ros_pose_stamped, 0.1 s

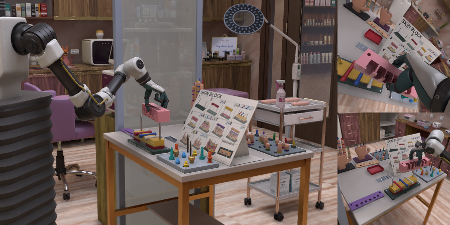R 515 -414 203, 0 0 -100, 73 -69 0, 50, tips 15 13 124, 24 78 125, 6 78 126, -10 43 56, -22 42 51. Base. Camera -1363 -1357 588, 89 41 -19, 42 -91 0
pose: {position: {x: 0.5154, y: -0.4142, z: 0.2034}, orientation: {x: -0.918, y: -0.397, z: 0.002, w: 0.001}}
gripper: {position: 0.0503}
thumb: {thumb_x: 0.0151, thumb_y: 0.0126, thumb_z: 0.1244}
index: {index_x: 0.0237, index_y: 0.0778, index_z: 0.1255}
middle: {middle_x: 0.0064, middle_y: 0.0778, middle_z: 0.1256}
ring: {ring_x: -0.0101, ring_y: 0.0427, ring_z: 0.0557}
little: {little_x: -0.0220, little_y: 0.0421, little_z: 0.0507}
base: {forward: 0.0000, left: 0.0000, turn_left: 0.000}

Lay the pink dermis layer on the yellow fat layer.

pose: {position: {x: 0.5465, y: -0.3724, z: 0.1995}, orientation: {x: -0.898, y: -0.440, z: 0.002, w: 0.002}}
gripper: {position: 0.0354}
thumb: {thumb_x: 0.0170, thumb_y: 0.0395, thumb_z: 0.1195}
index: {index_x: 0.0226, index_y: 0.0649, index_z: 0.1235}
middle: {middle_x: 0.0059, middle_y: 0.0649, middle_z: 0.1218}
ring: {ring_x: -0.0103, ring_y: 0.0429, ring_z: 0.0555}
little: {little_x: -0.0213, little_y: 0.0414, little_z: 0.0511}
base: {forward: 0.0001, left: -0.0001, turn_left: 0.000}
